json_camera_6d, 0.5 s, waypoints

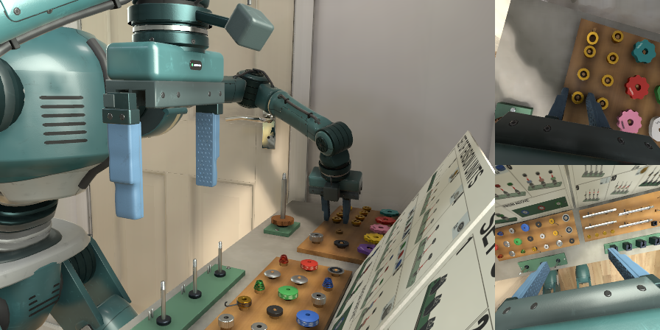R -67 19 380, -2 98 19, -41 16 -90, 110. L 210 120 992, 14 84 52, 91 10 -40, 34. Base. Camera 326, 2 -98 -19
{"right": {"position": [-0.067, 0.019, 0.380], "rotation": [0.913, 0.092, -0.397, -0.407, 0.164, -0.898], "gripper": 0.110}, "left": {"position": [0.210, 0.120, 0.992], "rotation": [0.389, -0.531, 0.752, 0.911, 0.102, -0.399], "gripper": 0.034}, "base": [0.000, 0.000, 0.000]}

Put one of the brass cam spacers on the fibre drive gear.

{"right": {"position": [-0.067, 0.019, 0.380], "rotation": [0.913, 0.092, -0.397, -0.407, 0.164, -0.898], "gripper": 0.110}, "left": {"position": [0.210, 0.119, 0.992], "rotation": [0.389, -0.531, 0.753, 0.911, 0.101, -0.400], "gripper": 0.009}, "base": [0.000, 0.000, 0.000]}
